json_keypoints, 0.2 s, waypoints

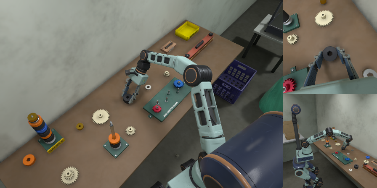R 627 51 34, -8 54 -84, 99 14 0, 55. Base. Camera -35 397 1071, 49 -33 -80, -55 -84 1
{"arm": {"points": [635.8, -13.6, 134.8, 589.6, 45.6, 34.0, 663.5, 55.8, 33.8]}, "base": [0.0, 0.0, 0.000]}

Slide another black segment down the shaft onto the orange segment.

{"arm": {"points": [629.7, -8.6, 165.8, 589.1, 51.4, 65.0, 652.1, 60.2, 64.9]}, "base": [0.0, 0.1, 0.000]}
